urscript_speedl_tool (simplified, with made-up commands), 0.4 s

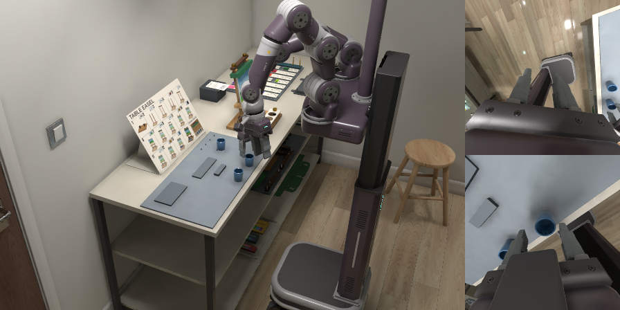R 75 1229 1857, 0 100 0, 81 0 58, 60. L 105 953 1431, 19 96 -19, -57 27 78, 40. Base. Camera 2112, 0 56 83, 100 0 0

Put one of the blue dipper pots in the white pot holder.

right: speedl(in_tool([0.004, 0.011, 0.074, 0.01, 0.01, -0.01]), a=5)
right: rq_move(93)
left: speedl(in_tool([0.000, 0.000, 0.000, 0.00, 0.00, 0.00]), a=5)
left: rq_move(146)
set_base([0.000, 0.000, 0.000])
